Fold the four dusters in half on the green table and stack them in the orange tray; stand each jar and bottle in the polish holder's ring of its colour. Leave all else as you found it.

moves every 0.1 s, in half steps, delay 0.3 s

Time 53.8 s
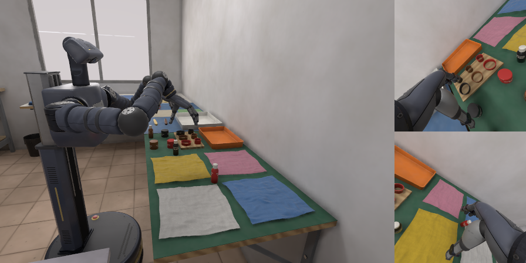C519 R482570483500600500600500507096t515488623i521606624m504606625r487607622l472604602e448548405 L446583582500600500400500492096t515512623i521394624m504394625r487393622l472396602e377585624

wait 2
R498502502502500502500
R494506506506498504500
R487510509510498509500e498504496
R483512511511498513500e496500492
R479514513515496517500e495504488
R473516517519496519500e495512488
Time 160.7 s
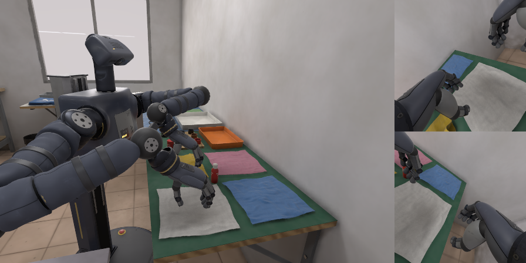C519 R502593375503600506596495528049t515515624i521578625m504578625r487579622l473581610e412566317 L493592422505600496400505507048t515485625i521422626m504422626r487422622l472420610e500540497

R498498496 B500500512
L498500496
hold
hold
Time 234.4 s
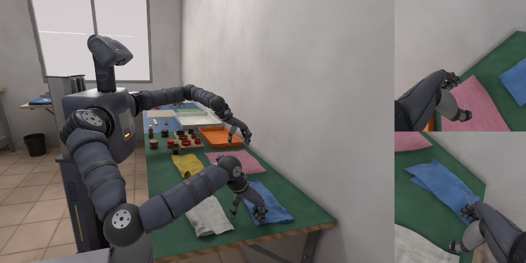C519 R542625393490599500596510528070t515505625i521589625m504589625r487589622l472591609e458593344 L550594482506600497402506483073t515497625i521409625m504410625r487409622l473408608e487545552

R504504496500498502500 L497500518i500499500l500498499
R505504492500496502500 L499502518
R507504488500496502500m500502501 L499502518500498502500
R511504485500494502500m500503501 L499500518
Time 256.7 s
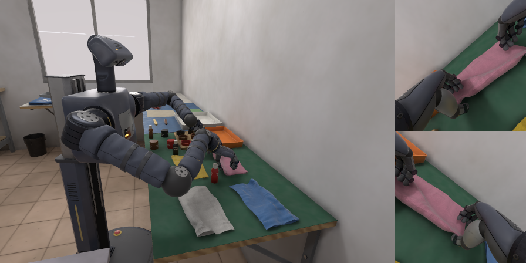C519 R536621473513599509595485528041t515519625i521575626m504575625r488575622l473577610e484588384 L523621518514599499402514486041t515481625i521426625m504425625r487425622l472423609e453559585

R502464498500500502500e510474503 L502464498500500502500
R504458496500500504500 L504458496498500504500
R508454494498500504500 L508454494498500504500
R509454491498500504500 L510454493500500504500
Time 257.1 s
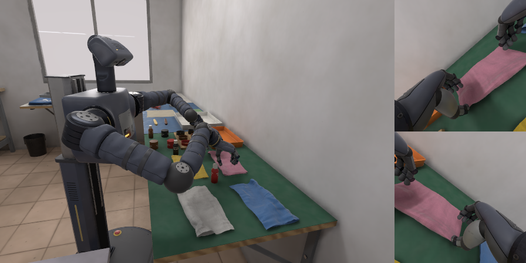C519 R536614473512599508595486528044t515518625i521576626m504576625r488577622l472579609e486583385 L523614518513599499402513486043t514482624i521424625m504424625r487424622l472422609e453557585

R509456489498500504500 L509456491498500504500e510478493
R511460487498500504500 L509460489498500504500
R513466483498500504500 L511466487500500504500
R515472477 L515472481
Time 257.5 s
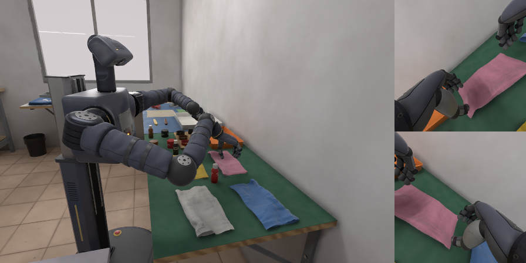C519 R538603471508599507596490528044t515518625i521576626m504576625r488577622l472579609e488577385 L525603516510600498401509486044t514482624i521424625m504424625r487424622l472422609e455553584

R516476471500500502500 L516476475498500502500
R518478463500500502500 L518478465498502502500
R521480457500500502500 L519480459500500502500
R525484448 L523484452500500502500
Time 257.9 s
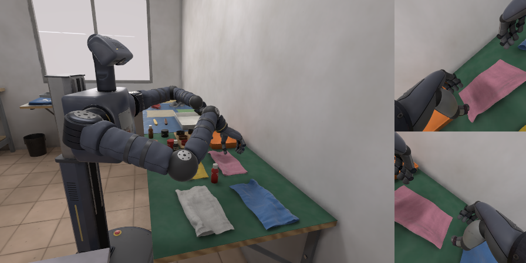C519 R540597466506600506596492528044t515518625i521576626m504576625r488577622l472579609e488573382 L528597513508600497401507486044t514482625i521424625m504424625r487424622l472422609e459550581

R526486444498500502500 L525486446500500502500e549484457
R528488440 L526488442e549480453
R521492451500500502500 L521492453
R509496477
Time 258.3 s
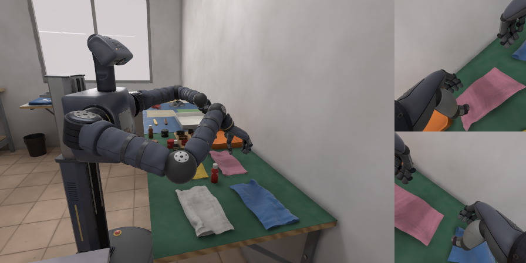C519 R546594456505600506596494528044t515518625i521576626m504576625r488577622l472579609e487572376 L533594502506600497401505486044t514482624i521424625m504424625r487424622l472422609e470548573

L500500498498500500500
R498500504
hold
hold
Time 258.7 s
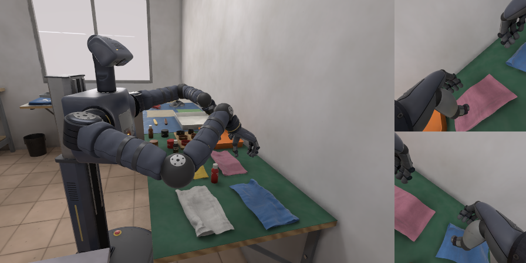C519 R549593449504600506596495528044t515518625i521576626m504576625r488577622l472579609e486571372 L535593496505600497401505486044t514482625i521424625m504424625r487424622l472422609e474546568

hold
R500500498 L500500500
hold
hold
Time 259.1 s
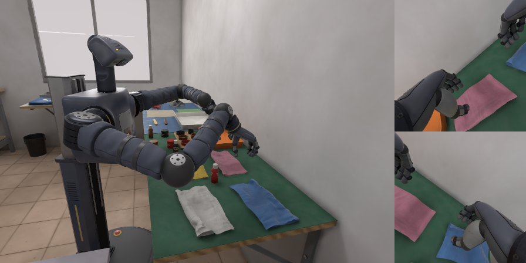C519 R549593449504600506596495528044t515518625i521576626m504576625r488577622l472579609e486571372 L535593496505600497401505486044t514482625i521424625m504424625r487424622l472422609e474546569

hold
R507500484i500499500m500499500r500499500l500499500 L507500484i500501500m500501500
R514500467500498500500t500501500m500500501r500498500l500498500e493494478 L514500467t501499500i499500500r500502500l500501500
R521502457500496500500t501506499i500496499m500499500e490494473 L519500455500498502500t501494499i500502500
R525502450500496500500t500503500i500497500m500497500r500497500l500498500 L523502448t500497500i500503500m500503500r500503500l500503500
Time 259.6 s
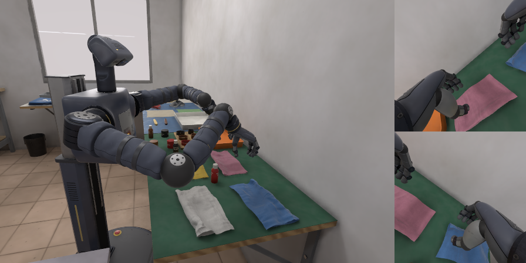C519 R549593449504600506596495528044t515518625i521576626m504576625r488577622l472579609e486571371 L536593496505600497401505486044t514482625i521424625m504424625r487424622l472422609e475546567

R527502448500496502500t501507499i500496499m500497499 L525504446500498500500t501492499i500504500
R529504446500496502500t500501500i500498500m500497500r500497500l500497500 L526504444500498500500t500499500m500503500r500502500l500503500
R530506444500496500500t500507499i500496500m500498500l500498500 L530504442500498500500t500495499i500503499
R532508440500496500500t499500500i500499500m500497500r500498500l500497500 L532506438500498500500t500489498i500506499m500504499r500502500l500502500
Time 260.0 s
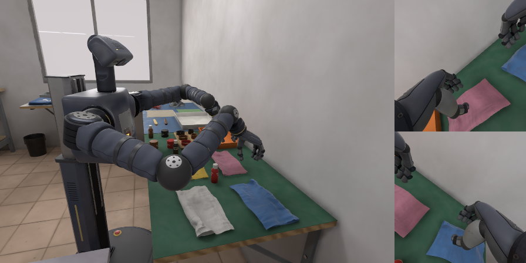C519 R553593439504600506595495530037t515522624i521573625m504574625r488574622l472576609e483570365 L540593486504600497401504485038t515478624i521426625m504426625r487426622l472424609e483546557

R536508440t500506499i500497500 L532508436500498500500t500499500i500501500m500501500r500502500e530498436
R536510440498498500500t500499501i500499500m500497500r500498500l500497500 L534510438t501492499i500505500m500503499r500503500l500503500e526498436
R536512440t501504500i500497500m500499500r500498500 L534510438498498500500t500503501i500499501m501500500
R538512439500500502500t500498501i500499500m500498500r500497500l500498500 L534514438t500494499i500503500m500502500r500502500l500503500
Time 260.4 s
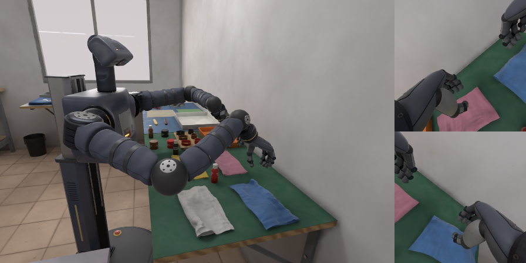C519 R561594426502600506594496533030t515526624i521570625m504571625r488572622l472574609e481571361 L547595472504600497401503484025t515470623i521431624m504429625r488428622l472426609e491546543

R542518439500500502500t500505499i500497500 L538518435500500500500t499503501i500499500m500500501
R544526439t500499500i500499500m500497500r500498500l500498500 L540526435t500496499i500503499m500502500r500502500l500502500
R542532443t500503499i500498500m500499500 L538532439500500500500t500503501i500501500m501500500
R537536452500500502500t500498500i500499500m500498500r500499500l500498500 L535536448498500502500t500496499i500503499m500502499r500502500
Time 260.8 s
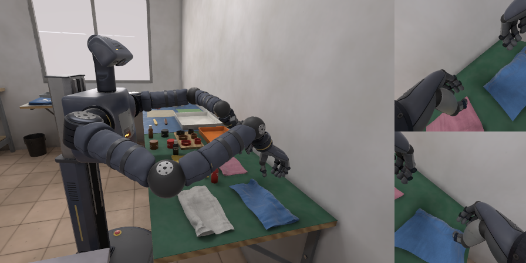C519 R569597412501600505594497534026t515527624i521568625m504569625r488569622l472571609e481570360 L555597458503600496402502483022t516468623i521433625m504431625r488431622l472429609e496548528

R530538464t500503500i500498500m500499500r500499500 L530538460t500502501i500498501m500501500e503516446
R525540476t500499501i500500501r500499500 L522540473t500495499i500501500m500502500r500501500l501501500
R517544485t500504499i500498499m500499499 L515542481t500503501i500498501m500499501
R511544489t500499500i500501500m500499500r500499500l500499500e503510510 L509546487t500496499i500503500m500501500r500501500l500501500
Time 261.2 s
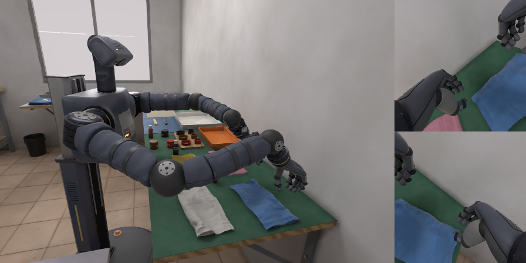C519 R578605400500600505594498534023t515529624i521566625m504567625r488567622l472569609e482572363 L563605446501600496402500483020t515468623i521435624m504432625r488433622l472430609e497553513

R508544495i500500499e501510508 L506546494t500505501i500501500m500502500l500501500
R506540500i500501501 L504540496i500501500
R502526500498500500500 L502524498
hold
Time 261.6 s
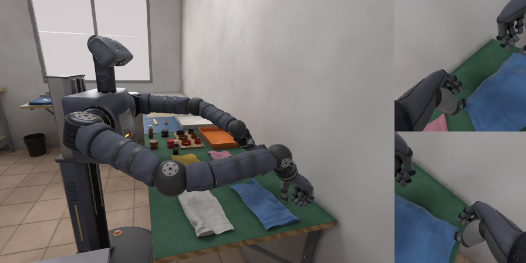C519 R582616397500600505594498534021t515530624i521565625m504566625r488566622l472568609e483574366 L566616442502600496401501483018t515467623i521435625m504433625r488434622l472432609e497558507

L498500500
hold
hold
hold
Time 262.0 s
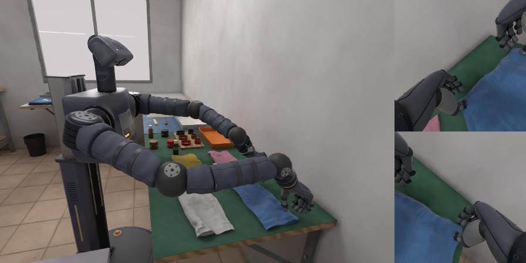C519 R582619397500600504594498534022t515529624i521565626m504566625r488566622l472568609e483575367 L567619441502600496402501483022t515471624i521435625m504435625r488434622l472432609e497560507

R500498502
hold
hold
hold
R502504502500498500500 L500506500500498500500
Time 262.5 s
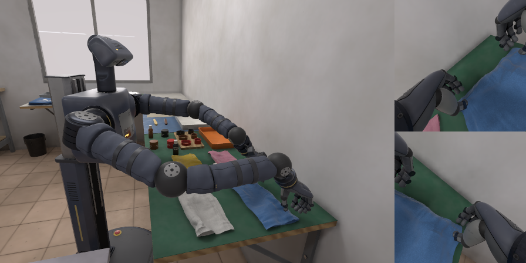C519 R582619397500600504594498534022t515529624i521565626m504566625r488566622l472568609e483575367 L566619441502600496402501483022t515471624i521435625m504435625r488434622l472432609e497560507

R504510504500498502500 L500510500500496502500
R504516504500498504500 L498514500498496504500
R506516504498496504500 L498516500498496504500
R506516502498496502500 L498516502500496502500
R504516504 L498514500500496502500
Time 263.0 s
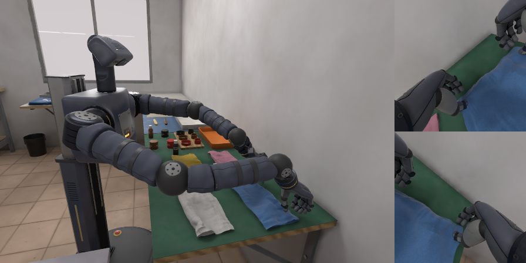C519 R583622398498600504593500536022t515529624i521565626m504565625r488566622l472568609e484575369 L566622441500600495402499480022t515471624i521435625m504435625r488434622l472432609e497561506

R502516500 L500514500
R500512500 L500512500
R500510500500500502500 L500510500
R500508500 L500508500
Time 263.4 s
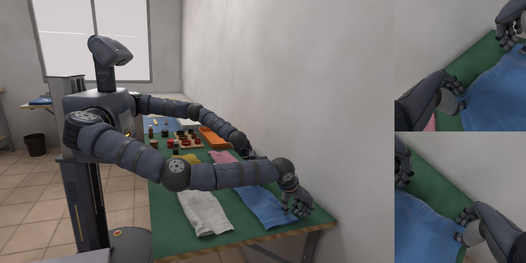C519 R584625398497600504593501537022t515529624i521565626m504565625r488566622l472568609e485576373 L566625441499600495403498478022t515471624i521435625m504435625r488434622l472432609e497563505

R500506500 L500506500
R500504500 L498504500
R500502500 L498502500
hold
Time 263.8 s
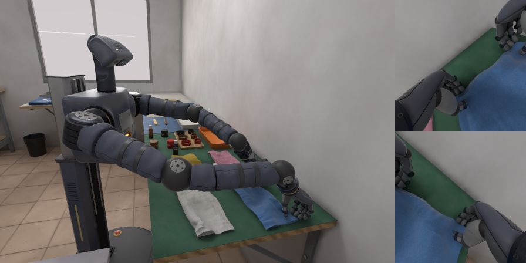C519 R584627398496600504593502537022t515529624i521565626m504566625r488566622l472568609e485576374 L566627441499600495402498478022t515471624i521435625m504435625r488434622l472432609e496564504

Rt500499501
Lt499501500
Rt500503500i500494499m500496500r500496500l501496500 Lt499497500i500503500m500504500r500504500l500504500
Rt500505500r500495500l501495500 Lt499496500i500504500r500505500l500505500
Ri500494500m500495500l500495500 Li500504500m500504500r500505500l500505500
Rt500505500i500496500m500495500r500495500l500495500 Lt500496500i500505500m500505500r500505500l500505500
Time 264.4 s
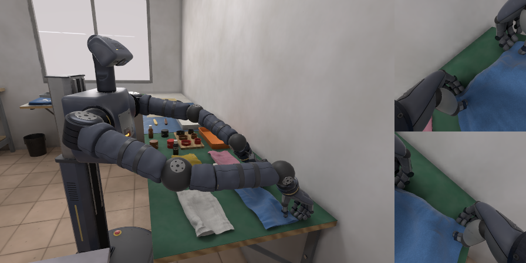C519 R584627398496600504593502537019t515529624i521562625m504564625r488564622l472566609e486576374 L566627441499600495402498478020t515470624i521436625m504436625r488436622l472434609e496565504

Rt500506500i500496500m500495500r500495500l500495500 Lt500496500i500504500r500505500l500505500
Rt500506500i500494500m500495500r500495500l500495500 Lt500496500i500505500m500505500r500505500l500505500
Rt500508499m500495500r500495500l500495500 Lt500496500i500505500m500505500r500505500l500505500
Rt500503499i500495500m500495500r500495500l500495500 L502502500t500495500i500505500m500505500r500505500l500505500
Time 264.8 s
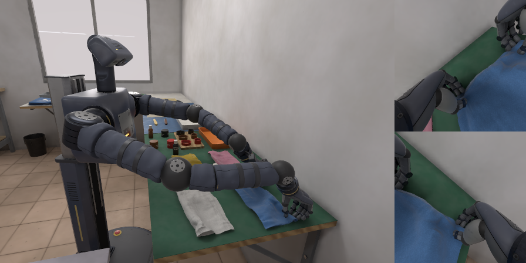C519 R584626398496600504593502537011t515532625i521557625m504558625r488558622l472560609e486576374 L566627441499600495402498478010t515466624i521441625m504441625r488442622l472440609e496564504

Ri500493499m500494500r500495500l500495500 Lt500495500i500506500m500506500r500505500l500505500
Ri500494499m500493499r500495500l500495500 Lt500495500i500506500m500506500r500505500l500505500
Ri500494498m500493499r500495500l500495500 Lt500493500i500507499m500507499r500506500l501505500
Rt500503499i500498499m500497499r500495500 Lt500492499i500507498m500508498
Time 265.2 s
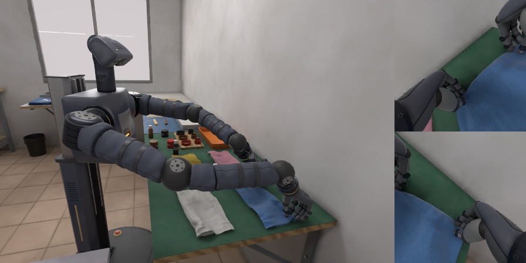C519 R584626398497600504593502537004t515534625i521551626m504554626r488552622l472554609e486576374 L566626442499600495402498478003t515463625i521446626m504445626r487448622l472446609e496564504

Rt502520493i499491496m501495497 Li500504499m500505498
Rt504536484i498483492m501491494 Lt502478492i498512496m500508496l500501500
Rt506545474i497476487m501488492 Lt504462481i497520491m501512493
Lt506452470i496528485m502516491
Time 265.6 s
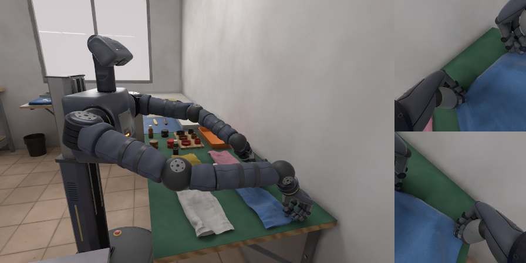C519 R584626398497600504593502537000t515536624i521549625m504550625r488547622l472550609e486576374 L566626442499600495402498478000t515462626i522449626m504448627r487453622l473451609e496564504

Ri497475486
hold
Rm499487494
Rt506539476
